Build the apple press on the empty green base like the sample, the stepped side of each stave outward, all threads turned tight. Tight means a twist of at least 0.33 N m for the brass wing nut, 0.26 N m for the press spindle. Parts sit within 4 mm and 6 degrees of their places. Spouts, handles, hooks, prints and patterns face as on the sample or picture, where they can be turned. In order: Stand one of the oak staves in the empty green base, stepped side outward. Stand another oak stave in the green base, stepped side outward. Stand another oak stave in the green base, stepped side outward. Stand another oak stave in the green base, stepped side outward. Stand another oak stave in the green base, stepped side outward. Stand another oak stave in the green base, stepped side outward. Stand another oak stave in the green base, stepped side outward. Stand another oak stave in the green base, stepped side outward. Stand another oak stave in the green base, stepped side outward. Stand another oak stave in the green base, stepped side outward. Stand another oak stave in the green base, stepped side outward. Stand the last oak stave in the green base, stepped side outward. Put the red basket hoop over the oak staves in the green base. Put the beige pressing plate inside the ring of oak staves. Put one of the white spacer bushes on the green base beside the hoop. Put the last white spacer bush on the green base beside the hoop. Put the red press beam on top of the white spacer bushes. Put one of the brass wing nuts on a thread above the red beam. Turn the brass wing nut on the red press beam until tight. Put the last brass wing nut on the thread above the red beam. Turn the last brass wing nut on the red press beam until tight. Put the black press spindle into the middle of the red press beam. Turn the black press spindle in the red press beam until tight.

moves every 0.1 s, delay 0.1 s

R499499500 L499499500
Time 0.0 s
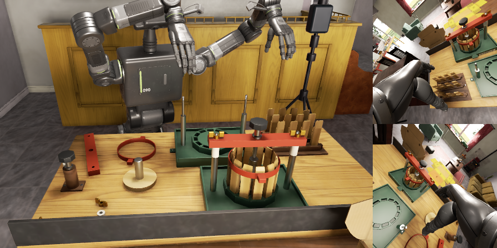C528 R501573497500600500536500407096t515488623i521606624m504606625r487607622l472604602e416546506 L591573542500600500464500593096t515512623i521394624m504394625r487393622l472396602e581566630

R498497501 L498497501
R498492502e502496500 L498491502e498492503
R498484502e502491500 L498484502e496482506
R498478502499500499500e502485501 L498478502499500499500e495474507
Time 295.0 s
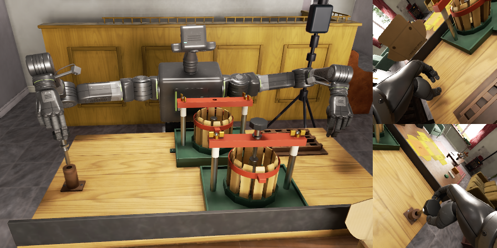C528 R401615453500600500544500410047t515517624i524578625m506578625r490542556l478541551e375615531 L638635490500600500519500598019t515471625i524436626m507436626r490460566l479461560e642613586

R500476503e505486495 L500477503e500475504
R500471502e506480496 L500472502499500500500e501475501
R501469502e507478495 L500470501e501476499
R501472501e506478497 L500474501e501477499
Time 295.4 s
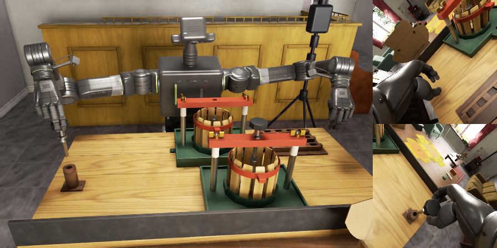C528 R401606454500600499544499410047t515517624i524578625m506578625r490542556l478541551e376609530 L638625491500600499519501598019t515471625i524436626m507436626r490460566l479461560e642604588

R500477500500500500500e504479499 L500479501e501478500
R500478500e504481499 L500479500e501480499
R499479501e504482499 L500480500e501482498
R500479501e504482499 L500480500e501482499
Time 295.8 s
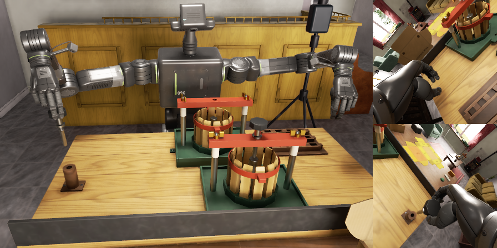C528 R401596454500600499545499410047t515517624i524578625m506578625r490542556l478541551e379600529 L638616491500600499519501598019t515471625i524436626m507436626r490460566l479461560e642595587

R501479500e504481499 L500480500e500481499
R501480500e504482499 L500482501e500483499
R500482500e505484498 L500483501e500485498
R500481500e505483498 L500481500500500500500e500483498
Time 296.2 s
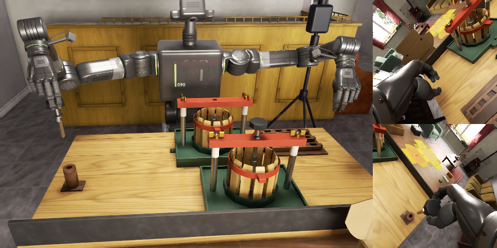C528 R401588453500600499545499410047t515517624i524578625m506578625r490542556l478541551e380593529 L638608491500600499519501598019t515471625i524436626m507436626r490460566l479461560e642588587

R500479500e505481498 L500480500e500480498
R500481500e505481498 L500482500501500500500e500479499
R500487500501500500500e504486499 L500488500e500481500
R500493499e503494498 L500494500e500489500
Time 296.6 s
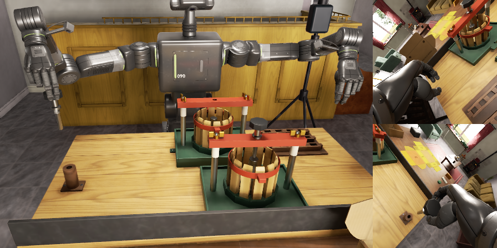C528 R401581453500600500545500410047t515517624i524578625m506578625r490542556l478541551e382586528 L638600491500600499519501598019t515471625i524436626m507436626r490460566l479461560e642580586

Re502499498
L500499500
hold
Rt502522496r500501500l500501500
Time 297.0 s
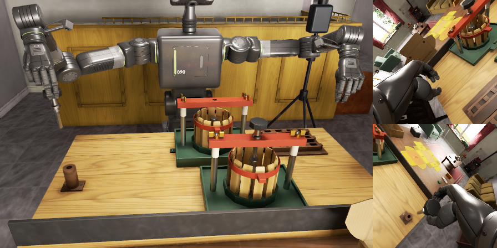C528 R401580453500600500545500411047t515517624i524578625m506578625r490542556l478541551e383584528 L638599490500600500519500598019t515471625i524436626m507436626r490460566l479461560e642577587

hold
R502496502
R506494504
R514493507500498500500
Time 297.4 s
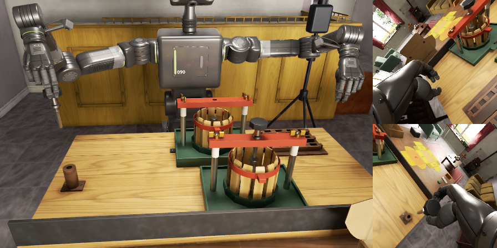C528 R401579453500600500545500410047t516516624i524578625m506578625r490543556l478542551e383584528 L638599490500600500519500598019t515471625i524436626m507436626r490460566l479461560e642577586

R526494513500497500500
R539496519500495500500
R550497525500494500500
R556497528500494500500e500501500
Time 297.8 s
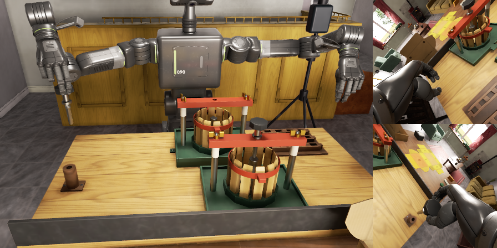C528 R412578458500600500548500412047t516516624i524578625m506578625r490543556l478542551e383585528 L638599490500600500519500598019t515471625i524436626m507436626r490460566l479461560e642577586

R559497529500493500500e501497498
R558496529500493499500
R558496529500493499500e510497487
R559497529500493499500e511490486
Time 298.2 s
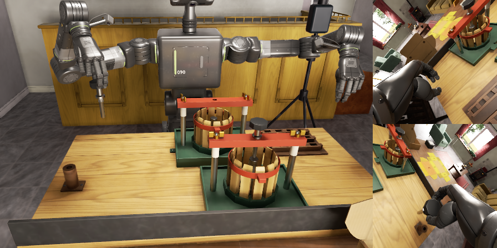C528 R435578469499600500556500417047t516516624i524578625m506578625r490543556l478542551e384585526 L638599491500600500519500598019t515471625i524436626m507436626r490460566l479461560e642578586

R559497528500493500500e514489482
R559497528501493500500
R558496528500493499500e524487475
R558496528500493499500e525481477
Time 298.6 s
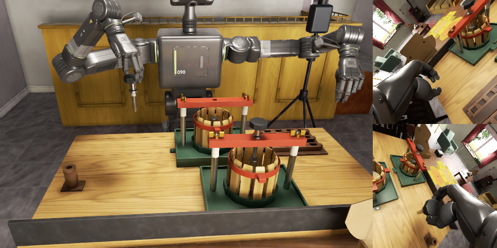C528 R460577481499600500564501423047t516516624i524578625m506578625r490543556l478542551e391582518 L638599491500600500519500598019t515471625i524436626m507436626r490460566l479461560e642578586

R557497528500493499500
R557497529500493500500
R558497529500493500500
R558497528500493499500
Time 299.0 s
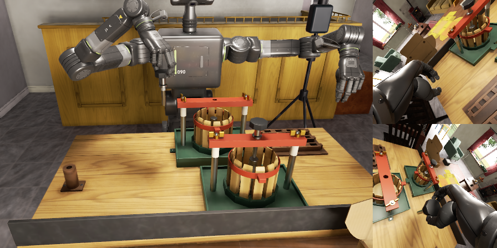C528 R484577493499600499572500430047t516516624i524578625m506578625r490543556l478542551e404575508 L638599491500600500519500598019t515471625i524436626m507436626r490460566l479461560e642577586

R558497528500493499500
R557497528500493499500
R555496528500493499500
R552497527500494499500
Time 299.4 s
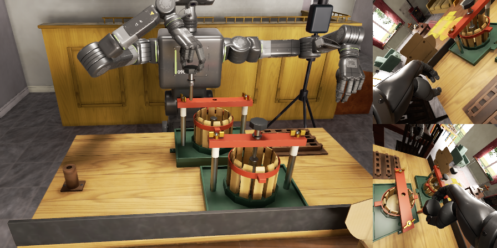C528 R509576504499600499578500438047t516516624i524578625m506578625r490543556l478542551e425568498 L638599491500600500519500598019t515471625i524436626m507436626r490460566l479461560e642577586

R544497523500495500500e541479497
R533500517500496500500e525476502
R518505510e508478505
R507507505500499499500e499486504
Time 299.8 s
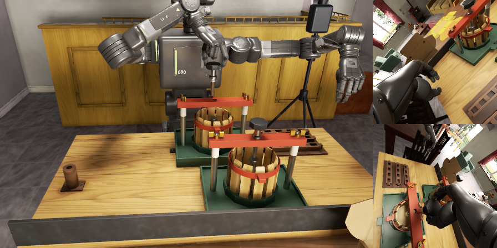C528 R528577514498600499583501444047t516516624i524578625m506578625r490543556l478542551e442560497 L638599491499600500519501598019t515471625i524436626m507436626r490460566l479461560e642578586

R500505501e497494502
hold
R498498500
hold
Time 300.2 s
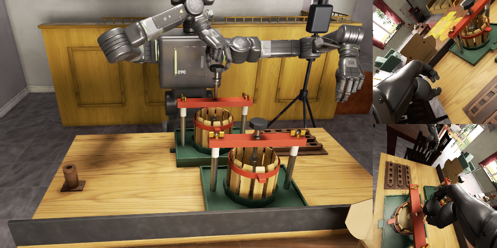C528 R530579515499600499583500445047t516516624i524578625m506578625r490543556l478542551e441557498 L638599491500600500519501598019t515471625i524436626m507436626r490460566l479461560e642577586

Rt500522495m500489498
hold
hold
R497497500
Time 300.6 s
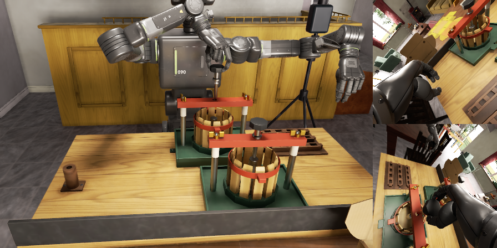C528 R530579515499600499583500445047t515516624i524578625m506578626r490543556l478542551e441557498 L638599491499600500519501598019t515471625i524436626m507436626r490460566l479461560e642577586

hold
R498498500
hold
hold
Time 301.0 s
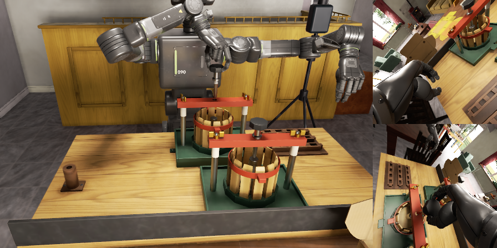C528 R530579515499600499583500445047t515517624i524578625m506578626r490543556l478542551e441557498 L638599491499600500519501598019t515471625i524436626m507436626r490460566l479461560e642577586

R499498500499500500500
R499499500499500501500
R499501501
R499503501
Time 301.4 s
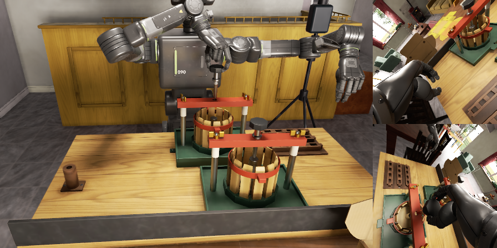C528 R530579514498600499583501445047t515517624i524578625m506578626r490543556l478542551e441556498 L638599491499600500519501598019t515471625i524436626m507436626r490460566l479461560e642577586

R498505501
R498506501
R498511500
R499517500
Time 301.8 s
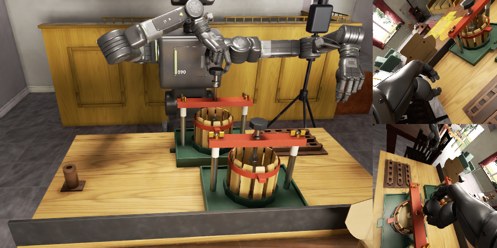C528 R530582515498600499583501445047t515517624i524578625m506578626r490543556l478542551e441558497 L638599491499600500519501598019t515471625i524436626m507436626r490460566l479461560e642577586

R499524500
R499526501
R499522501
R499514501
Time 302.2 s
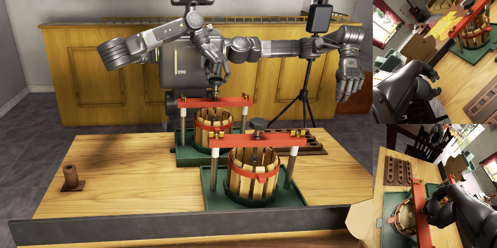C528 R530593515498600499583501445047t515517624i524578625m506578626r490543556l478542551e440564496 L638599491499600500519501598019t515471625i524436626m507436626r490460566l479461560e642577586

R499506501
hold
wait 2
Rt502523495i498489499
R499498500500502500500
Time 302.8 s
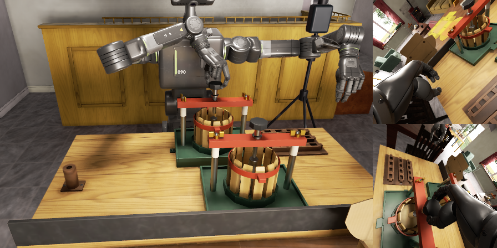C528 R530596515498600498583501445047t515516624i524578625m506578626r490543556l478542551e440566495 L638599491499600500519501598019t515471625i524436626m507436626r490460566l479461560e642577586

R499499500500512500500
R499499500500524500500
R499499500500538500500e525463507
R499499501500547500500e531437519
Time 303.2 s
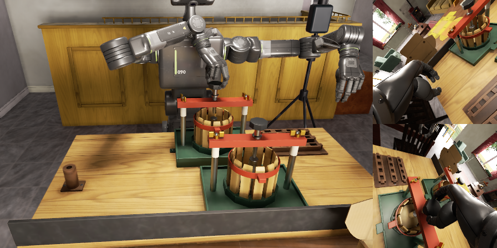C528 R530596515498600499568500427047t515516624i523578626m506578626r490543556l478542551e443563496 L638599491500600500519501598019t515471625i524436626m507436626r490460566l479461560e642577586

R499499500500552500500e535426530
R499499500500554500500e540433537
R498499500500554500500e543448538
R498499500500553500500
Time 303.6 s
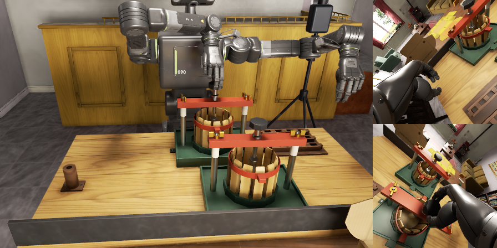C528 R530596515498600500501500400047t515516624i523578626m506578626r490543556l478542551e456537506 L638599491499600500519501598019t515471625i524436626m507436626r490460566l479461560e642578586

R498499500500544500500e534487518
R498500500500533500500t501517497i499491499m500492498
R498500500500518500500t500506500i500497500m500497500
Rt500499500i500501500m500501500
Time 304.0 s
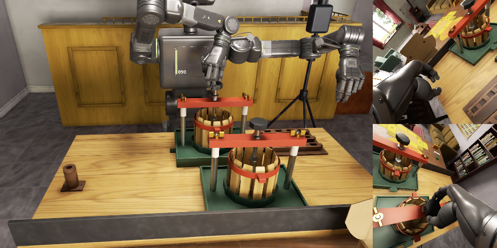C528 R530596515498600501447500415047t516516624i524578626m506578626r490543556l478542551e470528515 L638599491499600500519501598019t515471625i524436626m507436626r490460566l479461560e642578586

Rt500499500i500501500m500501500
Rt500499500i500502500m500502500
Rt500499500i500503500m500503500
Rt500495500i500506500m500506500r500499501l500499501
Rt499494500r500498504l500500503
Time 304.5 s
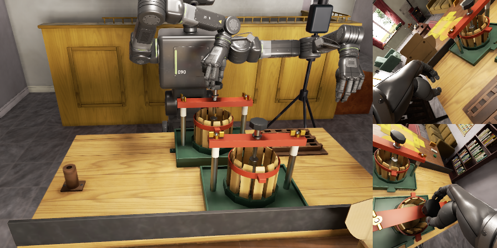C528 R529596515498600501445500417052t516513625i524581626m506580626r490543556l478542551e471529515 L638599491500600499519501598019t515471625i524436626m507436626r490460566l479461560e642578586

Ri500503500l501498505
R499499500t499498500r500499507l501499503
R498499499t500498500i500502500m500503500l501498504
R496498495499501499500r500500504
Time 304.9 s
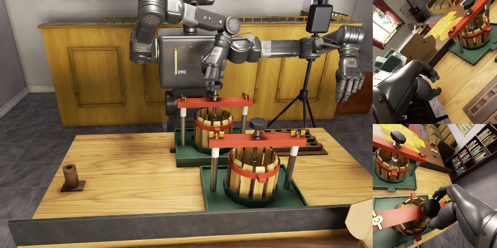C528 R529596515498600501445500416063t515508625i524586626m506585626r490540561l478540556e471529515 L638599491499600500519501598019t515471625i524436626m507436626r490460566l479461560e642578586

R494498491499501498500t500499500r500500502
R497498488499500498500l500500502
R500499486r500500501
R503499482
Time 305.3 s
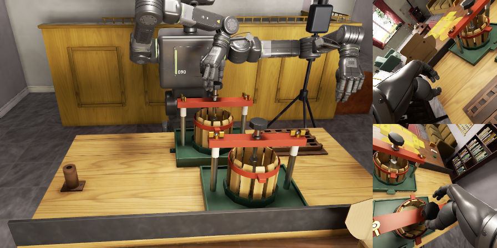C528 R528596512500600500445500417069t514503624i524587626m506588626r490540565l479539558e468529515 L638599491499600499519501598019t515471625i524436626m507436626r490460566l479461560e642578586

R502500479t502507500
R497500478t501510501
R490500480t499512500
R483500485t496513500
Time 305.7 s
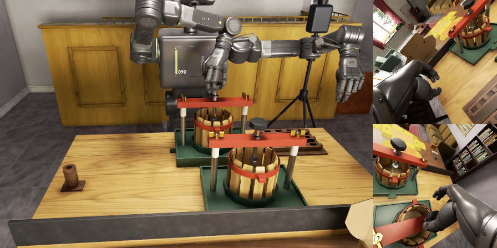C528 R530596505500600500445500417073t519499624i524587626m506588626r490540566l478539560e468531513 L638599491499600499519501598019t515471625i524436626m507436626r490460566l479461560e642577586

R479500490t493512500
R478500498t490508500e486491504
R479500506t488503500e488485510
R482500513t490498500e492486510
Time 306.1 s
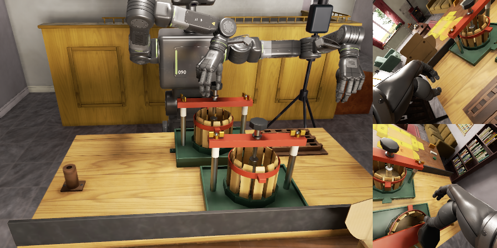C528 R524596499501600500444500417059t520514624i524587626m506588626r490540566l478539560e461530512 L638599490500600500519500598019t515471625i524436626m507436626r490460566l479461560e643578586

R487500518t492494500
R494501520t495492500
R500501521t498490500
R507500519t501488500
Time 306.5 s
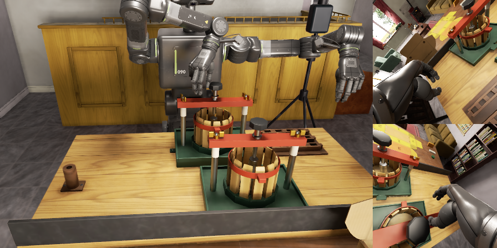C528 R518596505500600500445500417057t509516624i524587626m506588626r490540566l478539560e457525515 L638599491500600500519501598019t515471625i524436626m507436626r490460566l479461560e642577586

R512500516t504488500e518503501
R517500511t507490500e521507499
R519500504t509493500e521506500
R519500496t510497500
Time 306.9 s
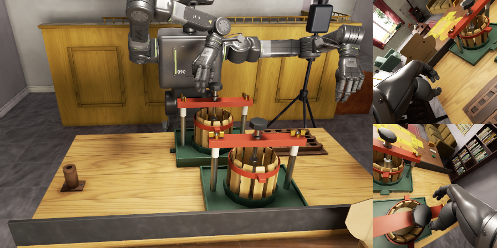C528 R522597512500600500445500416069t507504624i524587626m506588626r490540566l478539560e463526515 L638599491500600500519501598019t515471625i524436626m507436626r490460566l479461560e642577586

R517500490t510501501
R511500484t509503501
R505500480t507506501
R498500479t504508501
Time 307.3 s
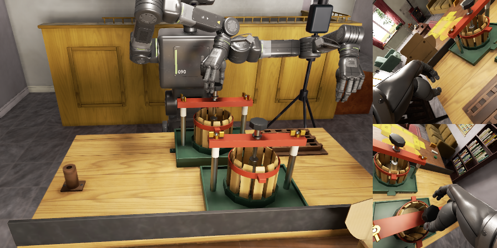C528 R529597509500600500445500416075t517498624i524587626m506588626r490540566l478539560e468528515 L638599491499600499519501598019t515471625i524436626m507436626r490460566l479461560e642577586

R492500481t500510500
R486500485t497510500e489506492
R481500490t495510500e486506492
R479500497t492507500e485501496
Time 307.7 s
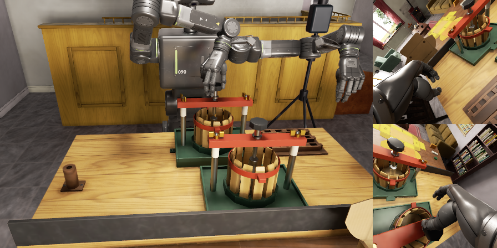C528 R528597501500600500445500417069t524504624i524587626m506588626r490540566l478539560e465530513 L638599491499600499519501598019t515471625i524436626m507436626r490460566l479461560e642577586

R478501504t490504500e486492504
R481501512t488500500e491486510
R485501517t489496500e495487510
R493501521t491492500
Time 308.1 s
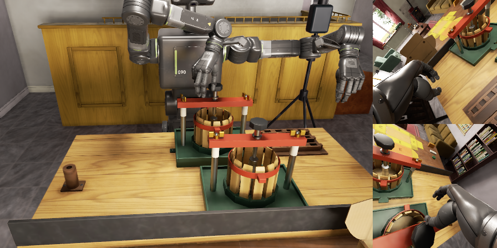C528 R520597501501600500444500417057t519516624i524587626m506588626r490540566l478539560e458528513 L638599490500600500519500598019t515471625i524436626m507436626r490460566l479461560e642577586

R499501522t494489500
R507501521t498488500
R512500517t502487500e518503501
R517500511t505489500e521506500
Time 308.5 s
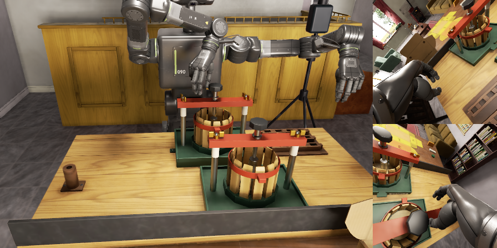C528 R519598509500600500445500417061t507512624i524587626m506588626r490540566l478539560e459525515 L638599491500600500519501598019t515471625i524436626m507436626r490460566l479461560e642577586

R519500505t508492501
R518500497t510497501
R516500491t510501501
R511500486t508505501
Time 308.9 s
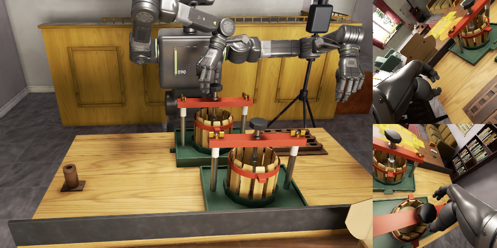C528 R526598512500600500445500416075t510498624i524587626m506588626r490540566l478539560e467527516 L638599491499600499519501598019t515471625i524436626m507436626r490460566l479461560e642578586

R506500482t507507501
R499500480t504509501
R493501480t501511501e494509491
R486501483t498512501e489508490
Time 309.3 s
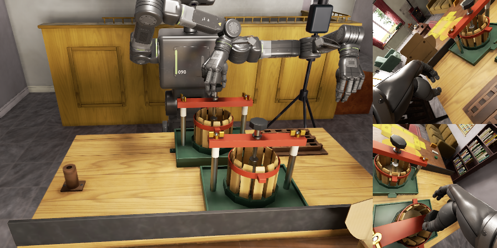C528 R530598505500600500445500417075t520498624i524587626m506588626r490540566l478539560e468529514 L638599491499600499519501598019t515471625i524436626m507436626r490460566l479461560e642578586

R481501489t495512500
R478500496t493510500
R478501504t491505500
R481501511t489500500
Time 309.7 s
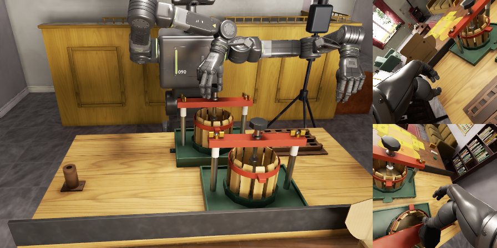C528 R524598500501600500444500417061t524511624i524587626m506588626r490540566l478539560e462531511 L638599490499600500519500598019t515471625i524436626m507436626r490460566l479461560e642577586

R485501516t490496500e495491507
R492501520t491492499e502489510
R498501523t494489499
R506500522t497488499
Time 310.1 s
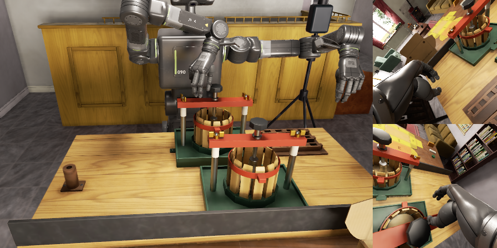C528 R518598504500600500444500417056t512517624i524587626m506588626r490540566l478539560e458528513 L638599490500600500519500598019t515471625i524436626m507436626r490460566l479461560e642577586

R511500518t502487500
R516500512t505489500
R518500506t508491501
R516500500t510496501
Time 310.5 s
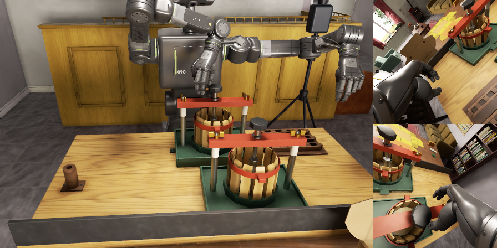C528 R522599511500600500445500416068t506505623i524587626m506588626r490540566l478539560e463527515 L638599491500600499519501598019t515471625i524436626m507436626r490460566l479461560e642578586

R512500497t510499501
R508501500t508503501
R505501504t506505501
R504501508t502506501
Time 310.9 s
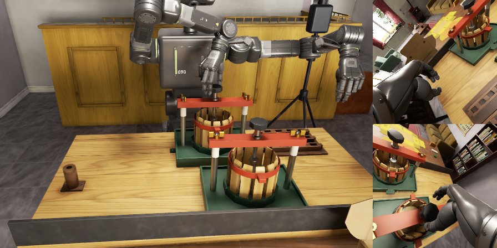C528 R528599512500600500445500417073t516499624i524587626m506588626r490540566l478539560e468528516 L638599491499600499519501598019t515471625i524436626m507436626r490460566l479461560e642578586

R504500509t498504500
R502500506t497503500
hold
R499500500
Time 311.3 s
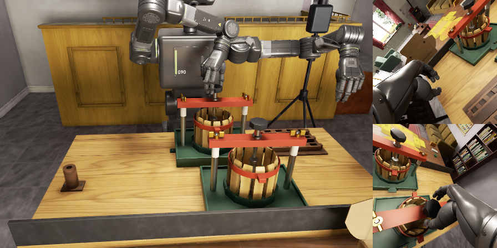C528 R530599515500600500445500417067t517505625i524587626m506588626r490540566l478539560e471528516 L638599491499600499519501598019t515471625i524436626m507436626r490460566l479461560e643578586

hold
Rt499500500
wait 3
R500500500
hold
R499499500
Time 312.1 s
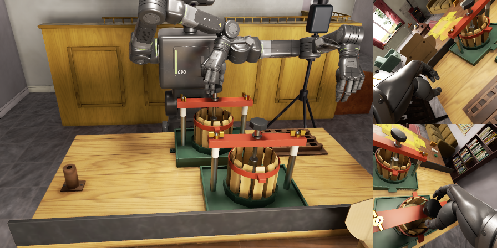C528 R530600515500600500445500417067t515506625i524587626m506588626r490540566l478539560e471528516 L638599491499600500519501598019t515471625i524436626m507436626r490460566l479461560e642578586

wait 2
R499499500500492500500
R499500500500483500500
R498500500500470500500
R498499500500459500500
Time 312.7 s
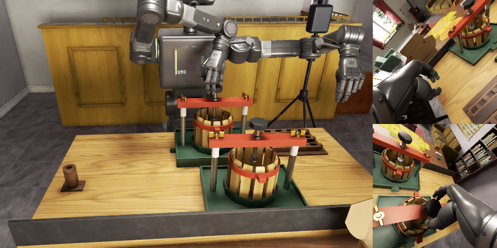C528 R530600515500600500455500411067t515506625i524587626m506588626r490540566l478539560e469528516 L638599491499600500519501598019t515471625i524436626m507436626r490460566l479461560e642578586

R498499499500451500500e460508486
R498499499500448500500
R498499500500446500500
R499499501500446500500e450527483
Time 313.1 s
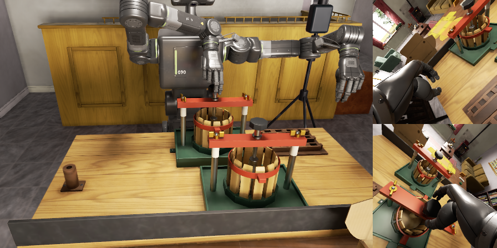C528 R530600514500600500519500402067t515506625i524587626m506588626r490540566l478539560e453532510 L638599491499600499519501598019t515471625i524436626m507436626r490460566l479461560e642578586

R499499500500447500500
R499499500500447499500
R498500500500449500500
R498500499500451500500
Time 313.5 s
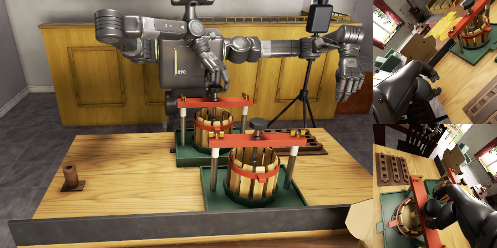C528 R530600515499600500582500442067t515506625i524587626m506588626r490540566l478539560e434545503 L638599491499600499519501598019t515471625i524436626m507436626r490460566l479461560e642577586

R499499499500453500500
R500499500501453500500e503543487
R499499500500451500500
R499500500500448500500
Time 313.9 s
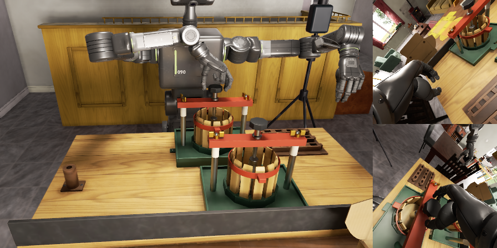C528 R529599515499600500600501507067t515506625i524587626m506588626r490540566l478539560e429561499 L638599491499600500519501598019t515471625i524436626m507436626r490460566l479461560e642577586

R499500500500447499500
R499500501500449500500e537517493
R498499501500455500500
R499498501500467500500
